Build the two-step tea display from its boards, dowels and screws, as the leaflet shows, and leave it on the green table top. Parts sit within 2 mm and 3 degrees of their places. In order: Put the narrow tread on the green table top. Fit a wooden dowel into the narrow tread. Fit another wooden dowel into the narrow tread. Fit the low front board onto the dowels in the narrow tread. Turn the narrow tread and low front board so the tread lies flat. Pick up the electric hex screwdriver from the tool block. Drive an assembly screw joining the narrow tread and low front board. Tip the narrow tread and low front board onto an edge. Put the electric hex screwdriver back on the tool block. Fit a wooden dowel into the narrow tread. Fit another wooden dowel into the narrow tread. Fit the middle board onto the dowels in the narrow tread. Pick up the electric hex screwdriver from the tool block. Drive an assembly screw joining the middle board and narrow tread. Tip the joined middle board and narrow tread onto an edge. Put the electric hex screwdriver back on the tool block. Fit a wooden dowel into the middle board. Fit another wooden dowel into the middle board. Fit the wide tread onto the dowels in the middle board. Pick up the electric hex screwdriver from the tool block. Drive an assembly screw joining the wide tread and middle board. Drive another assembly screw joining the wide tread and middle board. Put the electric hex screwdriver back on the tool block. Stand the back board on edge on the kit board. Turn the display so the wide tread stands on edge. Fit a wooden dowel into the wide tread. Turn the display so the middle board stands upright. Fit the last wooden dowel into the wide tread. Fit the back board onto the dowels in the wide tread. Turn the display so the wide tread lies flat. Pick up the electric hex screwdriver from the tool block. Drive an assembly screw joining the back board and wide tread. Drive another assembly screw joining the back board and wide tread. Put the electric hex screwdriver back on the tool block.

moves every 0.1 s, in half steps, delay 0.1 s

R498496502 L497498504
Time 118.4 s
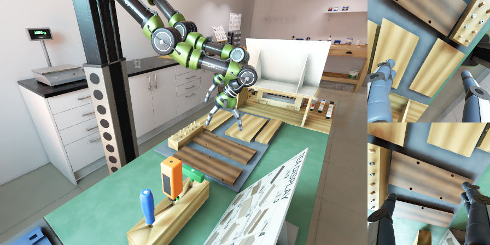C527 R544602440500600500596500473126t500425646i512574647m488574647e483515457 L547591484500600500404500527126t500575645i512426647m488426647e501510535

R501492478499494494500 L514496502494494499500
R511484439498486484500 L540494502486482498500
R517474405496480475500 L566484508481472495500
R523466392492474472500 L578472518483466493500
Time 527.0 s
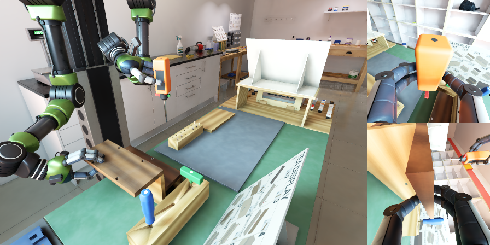C527 R432597371595499530499400500008t500487644i512512646m488512646e380565439 L479539397589539475472502404035t500527645i512475645m488475645e444560500

L442498390498510500500
L442506390500510502500
L445512396500510502500
L462510431
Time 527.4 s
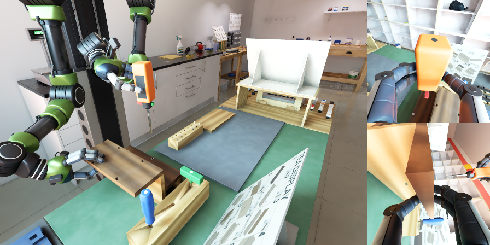C527 R432597371595499530499400500008t500487644i512512646m488512646e380565439 L470539379587539471467502406035t500527645i512475645m488475645e441555488

L481504469
hold
L501498506498502500500
hold
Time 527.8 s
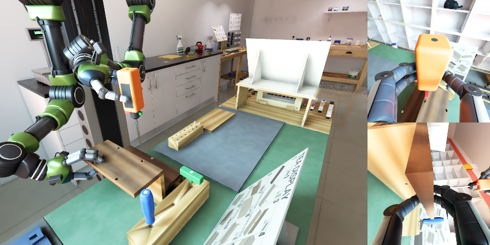C527 R432598371595499530499400500008t500487644i512512646m488512646e380565440 L465541369586539468464502407035t500527645i512475645m488475645e439551482

hold
hold
L518510539500498500500
L537522576500494500500
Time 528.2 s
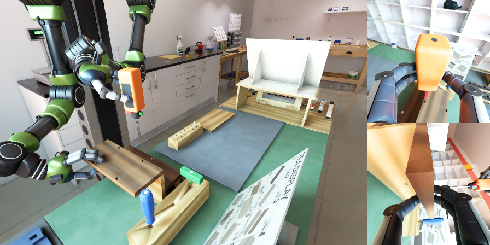C527 R432597371595499530499400500008t500487644i512512646m488512646e380565440 L465541369586539467464502407035t500527645i512475645m488475645e439552483

L551532605500492500500
L554532611498492500500
L554534611498492500500
L552534609500490500500
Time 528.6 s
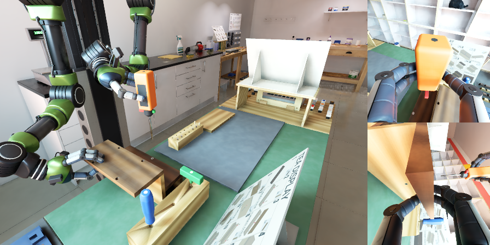C527 R432597371595499530499400500008t500487644i512512646m488512646e380565440 L473546385587539470467501406035t500527645i512475645m488475645e443559496

L550534607500490500500
L552534607500490500500
L552534609500490500500
L552532609500490500500
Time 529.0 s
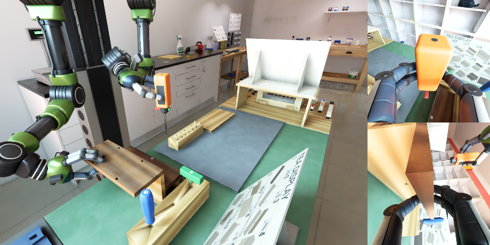C527 R432597371595499530499400500008t500487644i512512646m488512646e380565439 L484554406588539475473501404035t500527645i512475645m488475645e448564519

L552534609500490500500
L552534609498492500500
L552534609498492500500
L550532609498492500500
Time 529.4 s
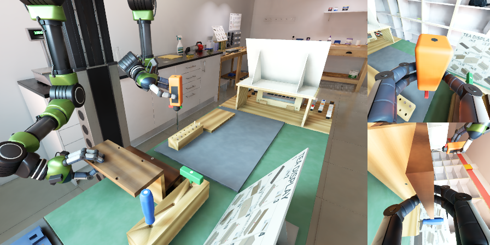C527 R432597371595499530499400500008t500487644i512512646m488512646e380565439 L493559423589540479477500403035t500527645i512475645m488475645e449565534

L550532609500490500500
L552534607500490500500
L552534607500490500500
L550534607500492500500t500458478
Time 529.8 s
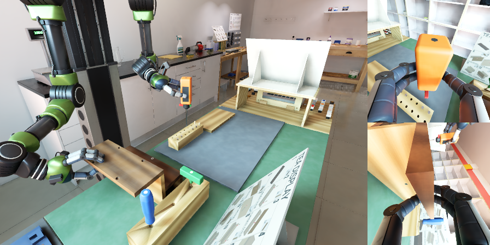C527 R432597371595499530499400500008t500487644i512512646m488512646e380565439 L504567445590540484483500401035t500527645i512475645m488475645e444561557

L550534609500492500500
L547532602500492500500
L531520572
L513508534
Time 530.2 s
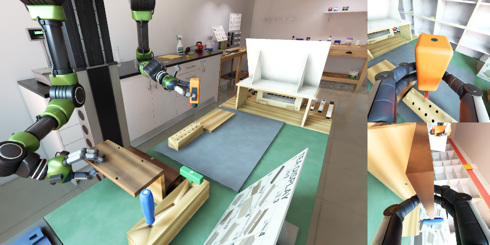C527 R432597371595499530499400500008t500487644i512512646m488512646e380565439 L512573462591541488487500401035t500527645i512475645m488475645e436556568

hold
L500498502500498498500
hold
hold
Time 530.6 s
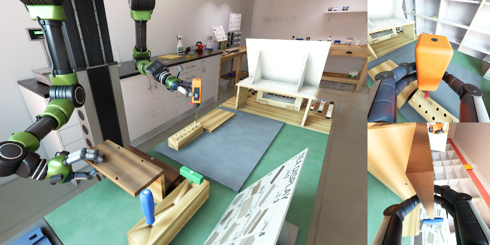C527 R432597371595499530499400500008t500487644i512512646m488512646e380565439 L514574466591540489488500401035t500527645i512475645m488475645e432555569

hold
L498506502
L498514500
L498520502500500502500
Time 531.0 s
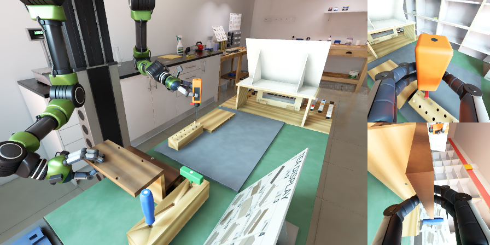C527 R432597371595499530499400500008t500487644i512512646m488512646e380565439 L514574466591540490489500401035t500527645i512475645m488475645e432555569

Rt500536475 L500520502
L500516502
L498512502498500500500
L498510502
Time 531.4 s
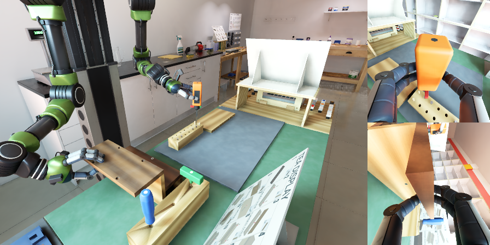C527 R432597371595499530499400500008t500487644i512512646m488512646e380565439 L515578466591541490489499401035t500527645i512475645m488475645e432555569

L496508501
L496508501
L496510501
L497512504
